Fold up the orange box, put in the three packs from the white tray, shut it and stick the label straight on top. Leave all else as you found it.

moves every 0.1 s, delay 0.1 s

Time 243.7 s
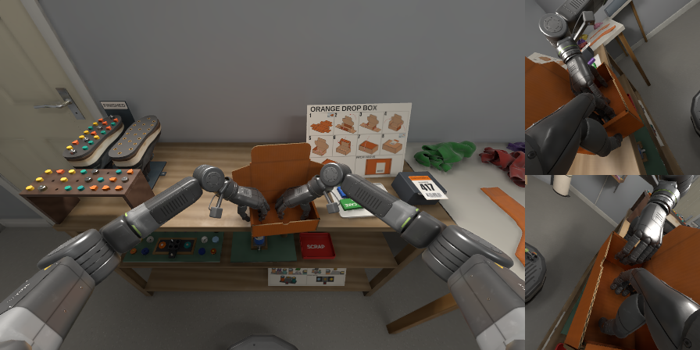C542 R525648356500600500400500508056t516511624i520585625m504581625r487585621l473587609e594595295 L492643351507600501401507488025t515472624i521432625m504431625r488432621l472432609e411600295 E500542

L501502500499500502500t501493499i500504500m500501500r500501500
L500507500499500506500t501485496i500508498m500503499r500502500
L500511500499500508500t502484496i500509498
L499510499499500505500t501483495i500509498m500504499r500502499l500502500
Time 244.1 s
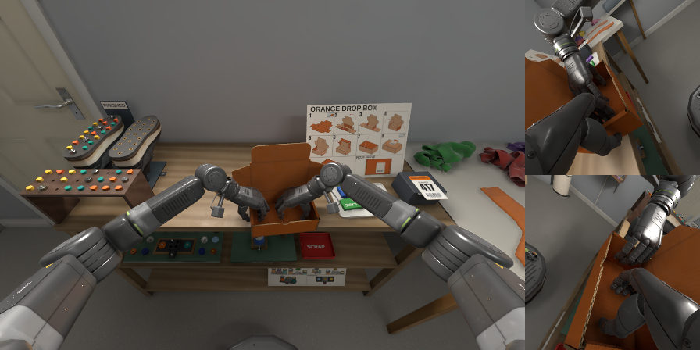C542 R525648357500600500400500508056t516511624i520585625m504581625r487585621l473587609e594595296 L491644351502600501401502487021t515469623i521434624m504433624r488433621l472432609e411599296 E500542

L497510498499500501500t501483495i499509498r500502499
L495509498499500497500t501482494m500504499
L494507499500500496500t502482494i499510497
L494505499500500496500t502482494i500511497m500504499
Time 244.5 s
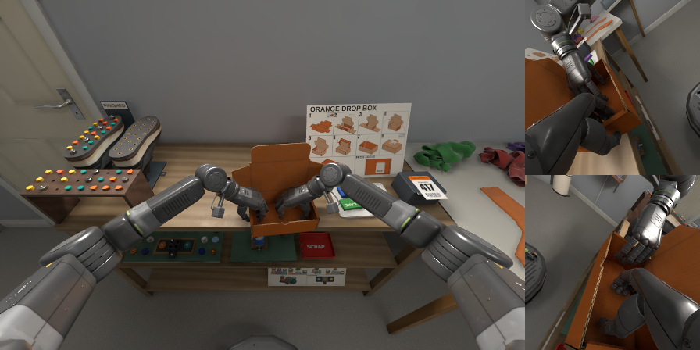C542 R524648357500600501400500508056t516512624i520585625m504581625r487585621l473587609e593595296 L490644351503600501401503487019t515467622i521434625m504433624r487434621l472434609e411599297 E500542

L494503499500500496500i500513496m500506498r500503500
L495501499
L496500499t502482494i499516496m500508498r501504499l500502500
L497498499499500501500t502483494i499516496m500508498r501505499
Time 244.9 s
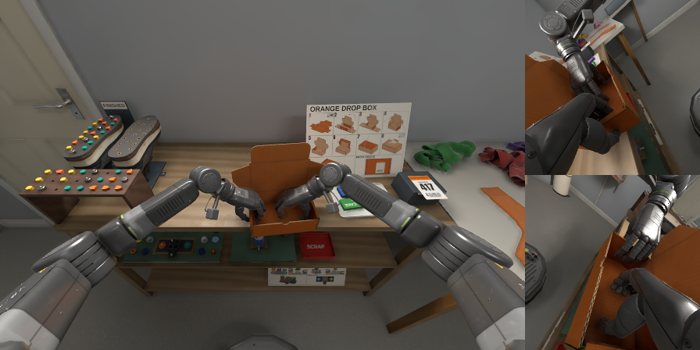C542 R524648356500600500400500508056t516512624i520585625m504582625r487585621l473587609e593595295 L489644351507600501401507487013t515463622i521436624m504434624r487434621l472434609e409600294 E500542

L499497499499500502500t502483493i499515495m500507498r500505499l501502500
L500497500500500503500t503482493i499516495m501508498r500502500l501503500
R503509497 L501498500500500502500t503481492i500515495m501507498r500502500l500503500
R503505497 L501500500500500502500t503480491i500516494l500503500
